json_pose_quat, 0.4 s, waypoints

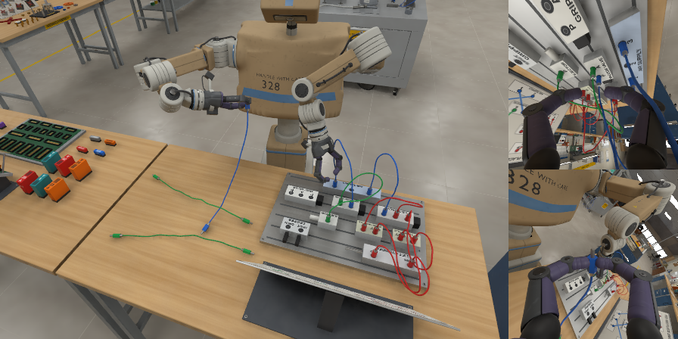R 353 -95 367, -44 86 -27, 58 50 64, 6, tips 0 -13 129, 0 10 130. L 407 184 136, 29 38 -88, -82 57 -3, 30, tips 0 23 130, 0 -23 131. Base. Camera 1178 94 871, -72 -16 -68, -18 98 -4
{"right": {"position": [0.353, -0.095, 0.367], "rotation": [0.370, -0.146, -0.784, -0.476], "gripper": 0.006, "thumb": [0.000, -0.013, 0.129], "index": [0.000, 0.010, 0.130]}, "left": {"position": [0.407, 0.184, 0.136], "rotation": [0.223, -0.451, 0.858, 0.101], "gripper": 0.030, "thumb": [0.000, 0.023, 0.130], "index": [0.000, -0.023, 0.131]}, "base": [0.000, 0.000, 0.000]}

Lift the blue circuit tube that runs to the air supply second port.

{"right": {"position": [0.355, -0.088, 0.474], "rotation": [0.386, -0.168, -0.755, -0.502], "gripper": 0.000, "thumb": [0.000, 0.001, 0.119], "index": [0.000, -0.012, 0.114]}}
